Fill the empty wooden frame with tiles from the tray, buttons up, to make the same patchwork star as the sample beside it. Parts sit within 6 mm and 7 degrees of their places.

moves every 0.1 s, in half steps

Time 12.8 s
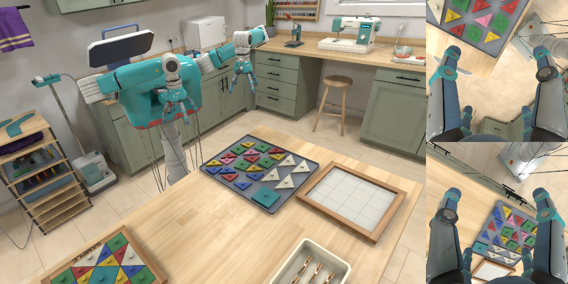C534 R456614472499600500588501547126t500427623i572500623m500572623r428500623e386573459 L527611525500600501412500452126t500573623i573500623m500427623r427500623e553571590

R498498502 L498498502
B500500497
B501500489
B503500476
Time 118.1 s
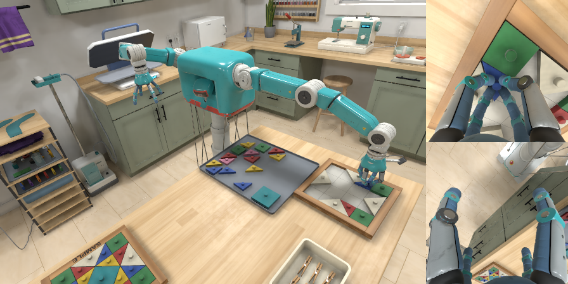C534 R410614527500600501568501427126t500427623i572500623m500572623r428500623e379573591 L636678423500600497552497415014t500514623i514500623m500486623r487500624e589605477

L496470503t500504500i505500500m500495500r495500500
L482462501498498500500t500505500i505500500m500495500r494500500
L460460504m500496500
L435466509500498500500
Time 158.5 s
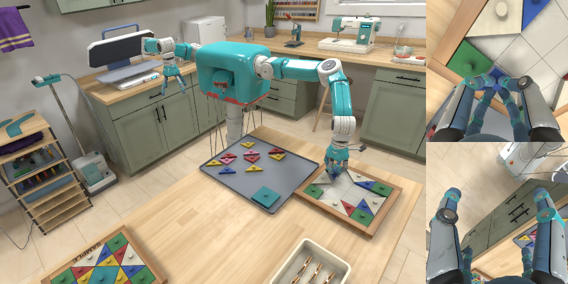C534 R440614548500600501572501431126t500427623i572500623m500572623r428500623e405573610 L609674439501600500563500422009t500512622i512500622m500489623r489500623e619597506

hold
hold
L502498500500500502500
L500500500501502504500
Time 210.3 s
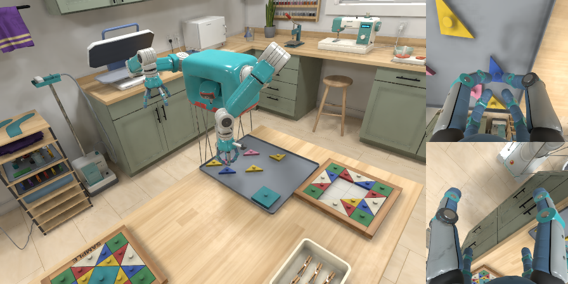C534 R420619528500600501572501431126t500427623i572500623m500572623r428500623e385594585 L501670462501600499512499401025t500520623i519500623m500481623r481500623e552568481

hold
L500498502
hold
hold
L498512502500500502500e505514491
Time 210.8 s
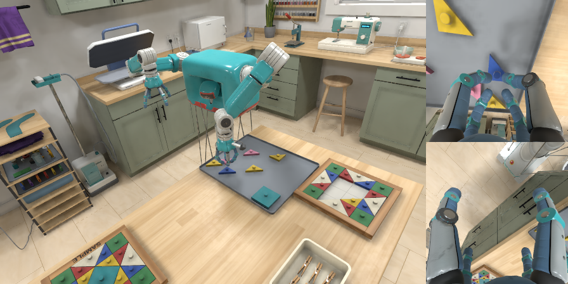C534 R420619528500600501572501431126t500427623i572500623m500572623r428500623e385594585 L500671462500600499512499401025t500520623i519500623m500481623r481500623e551568480

L495530505e501532482
L499538504e497534482
L500534502t500497500i497500500m500503500r504500500e498528486
L500524502t500495500i495500500m500505500r505500500e498522490
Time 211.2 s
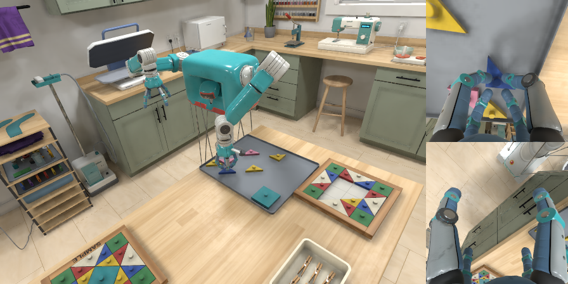C534 R420619528500600501572501431126t500427623i572500623m500572623r428500623e385594585 L499679463500600500512500401023t500518623i518500623m500482623r482500623e551575477

L504514501m500505500r505500500
L504506501t500495500i495500500m500505500r506500500
Lt500495500i495500500m500505500r505500500
L502500502t500497499i495500498m500505498r505500498
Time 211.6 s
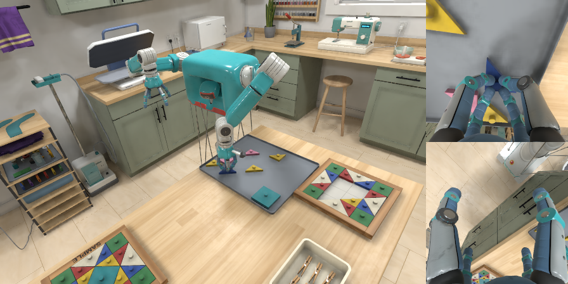C534 R420619528500600501572501431126t500427623i572500623m500572623r428500623e385594585 L500681463500600500512500401012t500513623i513500623m500487624r487500624e551577476

L502498502t500494497i491500495m500510495r510500495
L500490502
L498478500502502500500
L498462500i493500497m500508496
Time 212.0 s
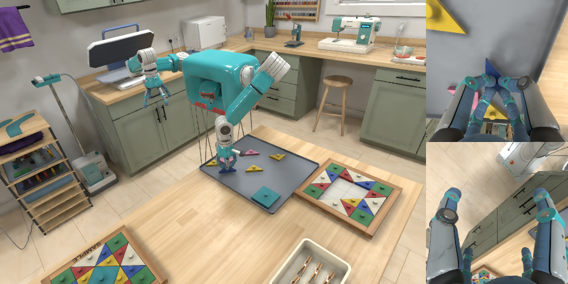C534 R420619528500600501572501431126t500427623i572500623m500572623r428500623e385594585 L500678463500600500511500401010t500512623i512500622m500488623r488500623e551576476

L500452500500500500500
L502444502
L502440502
L500438502
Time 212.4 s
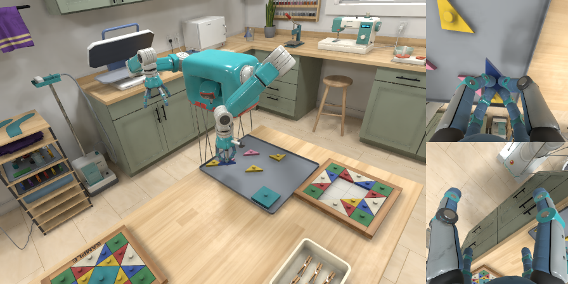C534 R420619528500600501572501431126t500427623i572500623m500572623r428500623e385594585 L500666463500600500511500401010t500512623i512500622m500488623r488500623e557571479

L500440500
L500450500
L500462502
L500478502
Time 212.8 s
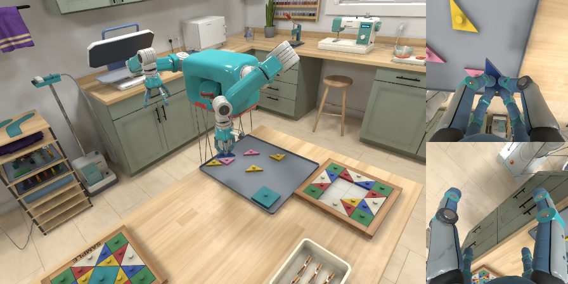C534 R420619528500600501572501431126t500427623i572500623m500572623r428500623e385594585 L499656463500600500511500401010t500512623i512500622m500488623r488500623e561568481

hold
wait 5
L500498502
hold
hold
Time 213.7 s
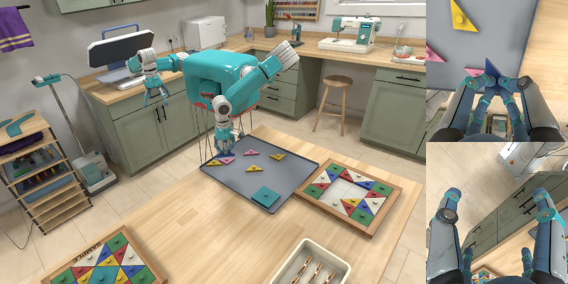C534 R420619528500600501572501431126t500427623i572500623m500572623r428500623e385594585 L499656463500600500511500401010t500512623i512500622m500488623r488500623e561568481

L527498494e532512499
L557498487
L578500483
L590502483
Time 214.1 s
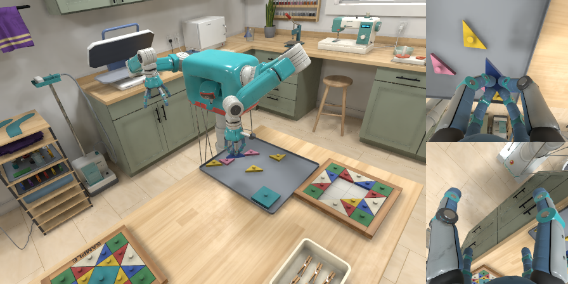C534 R420619528500600501572501431126t500427623i572500623m500572623r428500623e385594585 L512657459500600500511500401010t500512623i512500622m500488623r488500623e572572482

L597506486
L601508488
L606510489500500500500
L605510487e602588542
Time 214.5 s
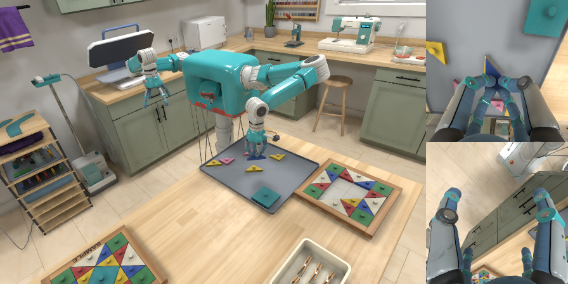C534 R420619528500600501572501431126t500427623i572500623m500572623r428500623e385594585 L535659456499600500511500401010t500512622i512500622m500488623r488500623e595585488

L603510483498502500500t500494497i491501496m500510495r510501495e585584547
L604512479t500493496i490501495m500511494r512501494e569570552
L601512473500500500500t500492496i489501494m500512494r512501493
L600512467t500494496i491501495m500510495r510501494
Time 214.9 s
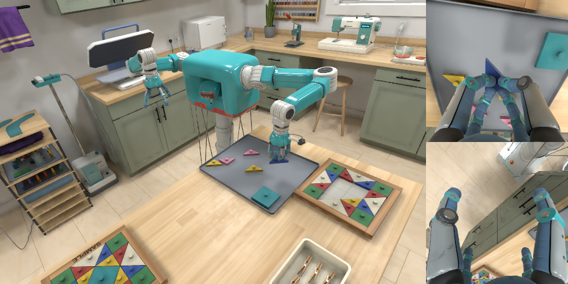C534 R420619528500600501572501431126t500427623i572500623m500572623r428500623e385594585 L557662451498600500510500401009t500511622i512500622m500488623r489500623e611601499

L595512458t500495498i493501497m500508497r508501496
L589512449i494501497m500507496r508501496
L583512438i494501497r508501496
L576512429500502498500t500495497i493501497m500508496r508501496
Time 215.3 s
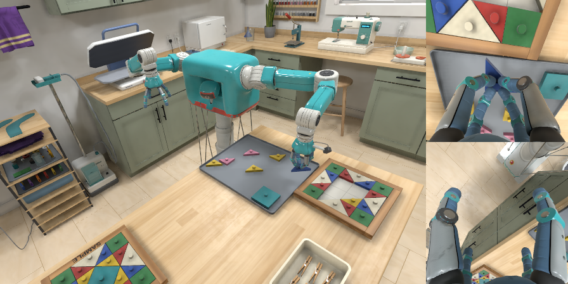C534 R420619528500600501572501431126t500427623i572500623m500572623r428500623e385594585 L577665438498600500510501401010t500512623i512500623m500488623r488500623e614606502

L568510420t500494496i492501495m500509495r509501495
L560510419t500493496i490501495m500510495r511501494e460472454
L546508434i489501494m500512494r512501494
L532506448i490501495r512501494
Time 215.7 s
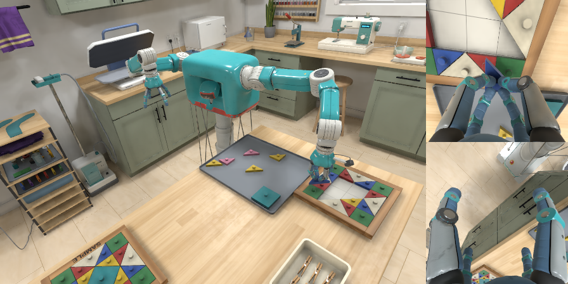C534 R420619528500600501572501431126t500427623i572500623m500572623r428500623e385594585 L588667422498600500510501400009t500511622i512500622m500488622r489500623e606601493

L527506455t500494497i492501496m500510495r510501495
L525510457t500495498i494501497m500507496r508501496
L520518460498502500500i493501497r508501496
L512520472i493501497r508501496
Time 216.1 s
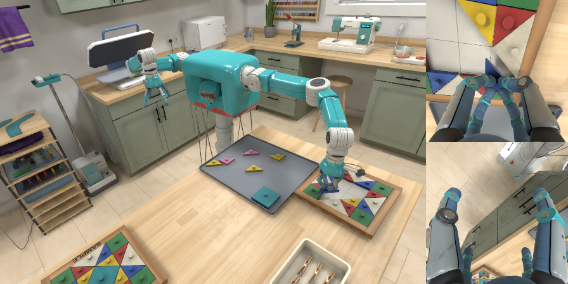C534 R420619528500600501572501431126t500427623i572500623m500572623r428500623e385594585 L593671413497600499509500400010t500512622i512500622m500488622r489500623e600608486

L504522489i493501497r508501496
L502516500500500498500
L500506502
hold
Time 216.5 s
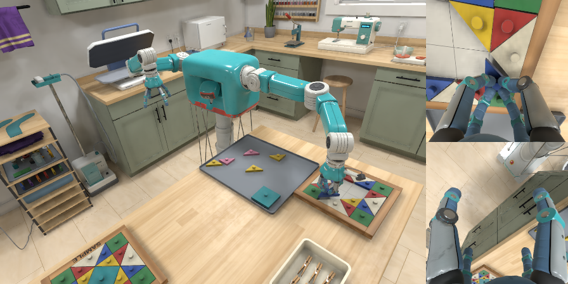C534 R420619528500600501572501431126t500427623i572500623m500572623r428500623e385594585 L593674412498600500509500400010t500512622i512500622m500488622r489500623e599612484

hold
hold
L500498500500502500500
L500500498500508500500
L500502498500510500500
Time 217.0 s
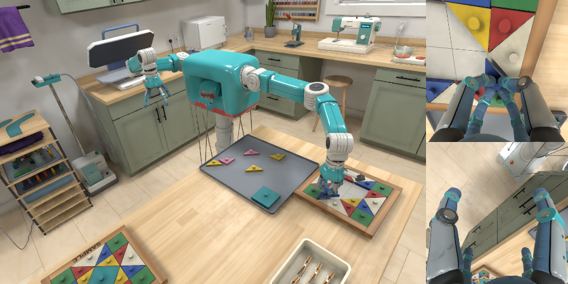C534 R420619528500600501572501431126t500427623i572500623m500572623r428500623e385594585 L593674412498600500505500400010t500512622i512500622m500488622r489500623e598612484

L502506498
L502508500t500495497i493501496r507501496
L500508502
L498506502i493501497m500507497r508501496
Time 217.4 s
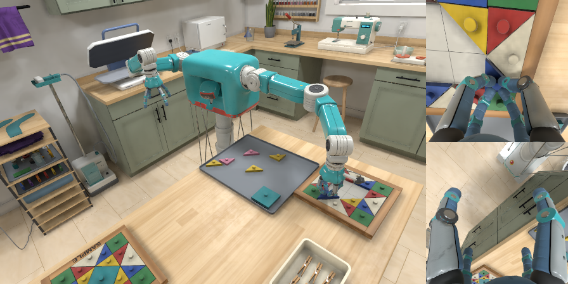C534 R420619528500600501572501431126t500427623i572500623m500572623r428500623e385594585 L593676412498600500504500400010t500512622i512500622m500488622r488500622e598614484

L498506502
L498506500
L498506500
L500506500
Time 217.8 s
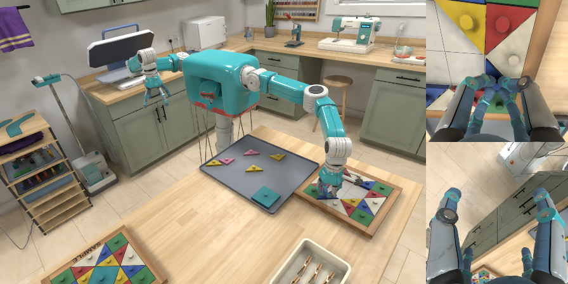C534 R420619528500600501572501431126t500427623i572500623m500572623r428500623e385594585 L593678412498600500504500400010t500511622i512500623m500488623r488500622e598615484

L500508502i493501496m500508496r508501496
L500506502
L500498500t500494497i492501496m500509496r509501496
Li491501496r509501496
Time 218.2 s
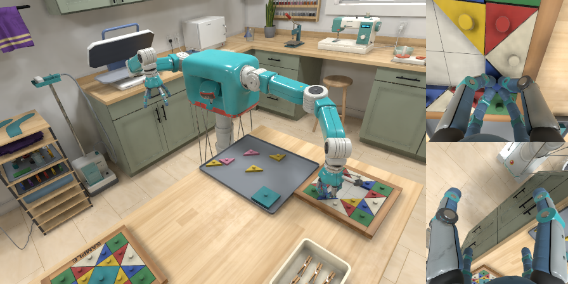C534 R420619528500600501572501431126t500427623i572500623m500572623r428500623e385594585 L593679412498600500504500400010t500511622i512500622m500488622r488500622e597615484

L500498502i491501496r509501496
L500498502i491501496m500510495r509501495
Li491501495r509501495
Li491501495r509501495
Lt500495497i493501496m500508496r507501496
Lt500498499i497500499m500503499r503500499
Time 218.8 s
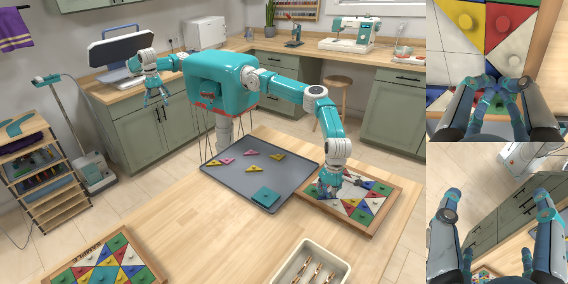C534 R420619528500600501572501431126t500427623i572500623m500572623r428500623e385594585 L592679412498600500504500400010t500512622i512500622m500488623r488500622e597615484

L500496502t500501500i501500500m500499500r499500500
L500492502t500502500i502500500m500498500r498500500
L502488500t500503500i503500500m500497500r497500500
L502480500t500504500i504500500m500496500r496500500
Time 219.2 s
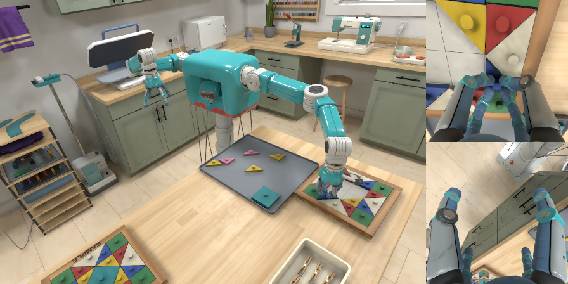C534 R420619528500600501572501431126t500427623i572500623m500572623r428500623e385594585 L593677412498600500504500400015t500514622i514500622m500486623r486500623e598614484

L498470502t500505500i505500500m500495500r495500500
L483464507
L463462510t500503501i503500501
L442468516i502500501m500498501r498500501
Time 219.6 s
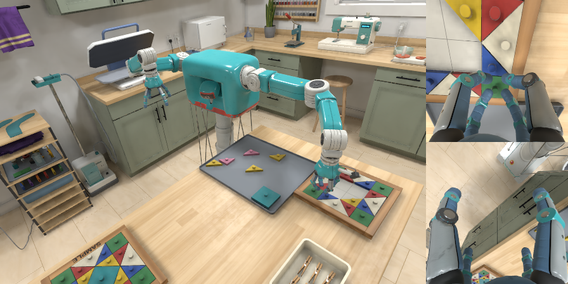C534 R420619528500600501572501431126t500427623i572500623m500572623r428500623e385594585 L587670413498600500504500400024t500519623i519500623m500482623r482500623e599609484

L424474520
L413482526m500499500
L408490531
L407496539
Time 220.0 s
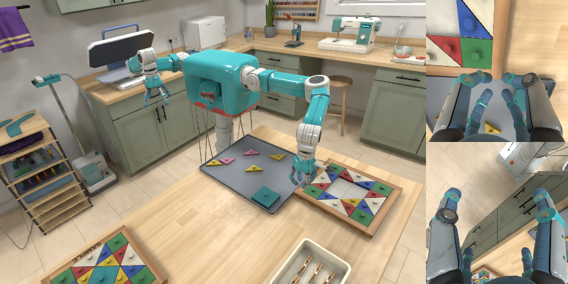C534 R420619528500600501572501431126t500427623i572500623m500572623r428500623e385594585 L567667419499600500504500400025t500520623i519500623m500481623r480500624e598605485

L410496545
L416498554
L421498562
L430498570e503492504
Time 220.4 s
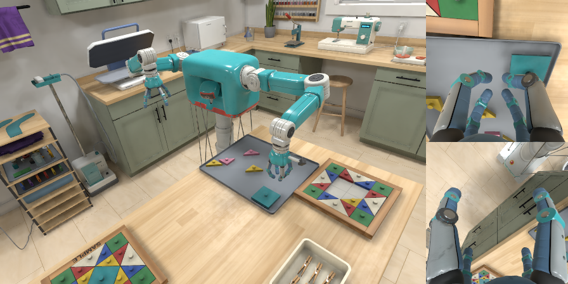C534 R420619528500600501572501431126t500427623i572500623m500572623r428500623e385594585 L549667432500600499504499400025t500520623i519500623m500481623r480500624e598603485

L436498577
L443500582
L449500583
L455502582
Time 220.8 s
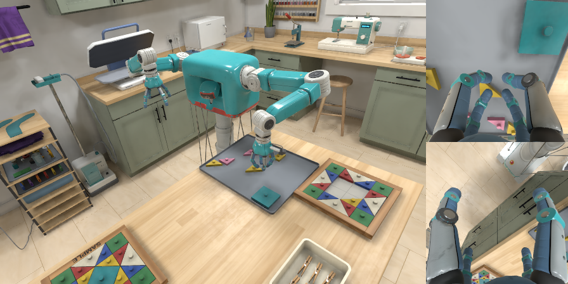C534 R420619528500600501572501431126t500427623i572500623m500572623r428500623e385594585 L537668450500600499504499400025t500520623i519500623m500481623r480500624e598600485

L460506577
L470508564
L479510546
L490506526
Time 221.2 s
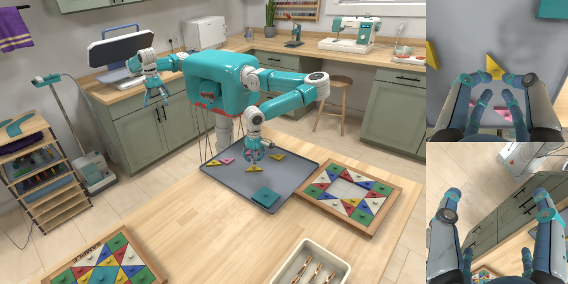C534 R420619528500600501572501431126t500427623i572500623m500572623r428500623e385594585 L531670462500600499504499400025t500520623i519500623m500481623r480500624e598601485

hold
hold
hold
L502516500502500500500
L504534497
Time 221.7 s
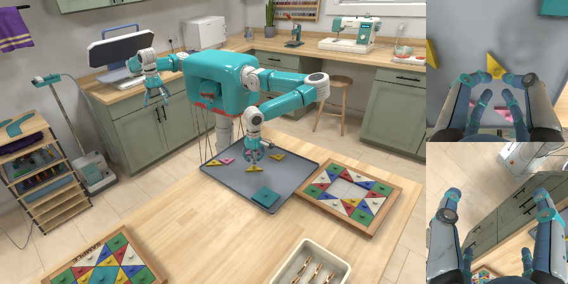C534 R420619528500600501572501431126t500427623i572500623m500572623r428500623e385594585 L531672462500600500504500400025t500520623i519500623m500481623r480500624e598603485

L504538497
L502532500t500496500i496500500m500504500r505500500
L500522502t500495500i495500500r506500500
L500516502t500495500i495500500m500505500r506500499
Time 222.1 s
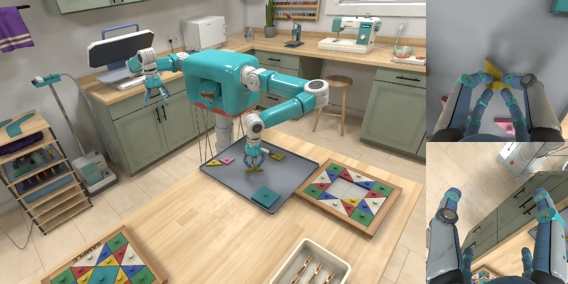C534 R420619528500600501572501431126t500427623i572500623m500572623r428500623e385594585 L531680462500600500504500400020t500517623i517500623m500483623r483500624e598610484

L500508502t500495500i495500500m500505500r506500499
L500502502t500496500i495500500m500505500
Lt500498499i497500499m500502499r503500499
Lt500496497i492500496m500507496r507500496
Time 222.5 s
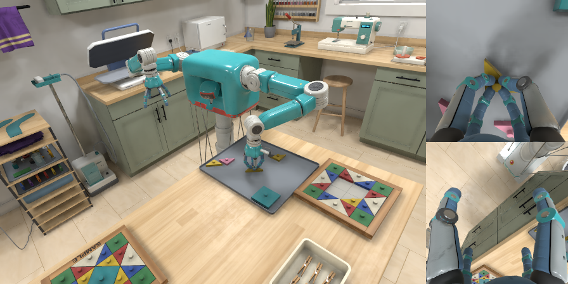C534 R420619528500600501572501431126t500427623i572500623m500572623r428500623e385594585 L531681462500600500504500400012t500513623i513500624m500487623r487500623e598611484

L502488500t500492495i488500493m500511493r512500493
L502474500i487500493m500512494r513500493
L500460502m500511495r512500494
L504454501m500510495
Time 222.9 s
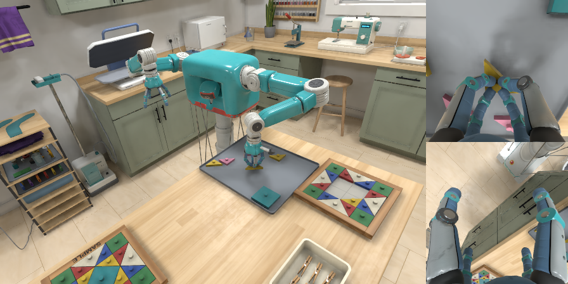C534 R420619528500600501572501431126t500427623i572500623m500572623r428500623e385594585 L531676462500600500504500400010t500511622i512500623m500488622r489500622e598607484

L517460491
L528468483e507440517
L531474481e509454519
L539480477e520494521
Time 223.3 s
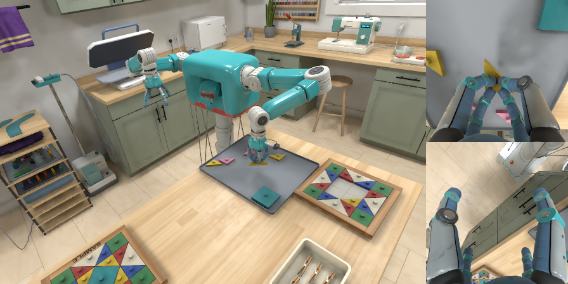C534 R420619528500600501572501431126t500427623i572500623m500572623r428500623e385594585 L536669459500600500504500400010t500511622i512500623m500488622r489500622e599595487

L548486472
L554488469
L567490463
L586494456498502500500
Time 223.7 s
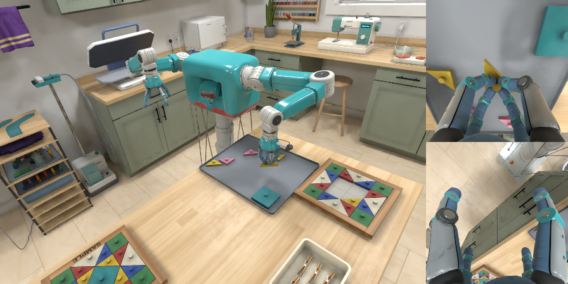C534 R420619528500600501572501431126t500427623i572500623m500572623r428500623e385594585 L547667452499600501504501400010t500511622i512500623m500488622r489500622e607604493

L598496454
L598498456
L599498460
L599498464
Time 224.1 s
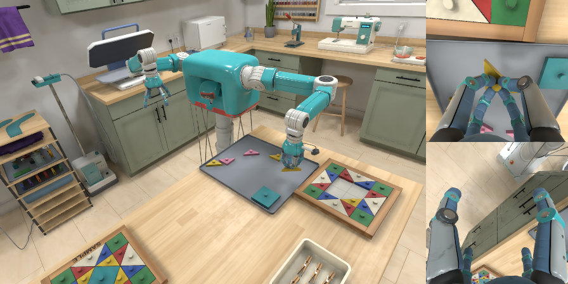C534 R420619528500600501572501431126t500427623i572500623m500572623r428500623e385594585 L569667442498600500503500400010t500511622i512500623m500488622r489500622e613612500

L602498469500502498500
L605498473
L604498477
L604500481500502500500
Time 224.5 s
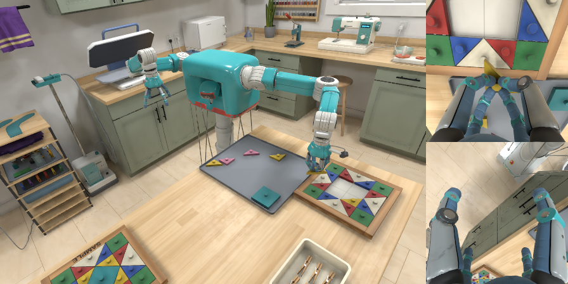C534 R420619528500600501572501431126t500427623i572500623m500572623r428500623e385594585 L591667435498600500502500400010t500511622i512500623m500488622r489500622e615614504

L599506484
L591510487
L574514492
L552518494
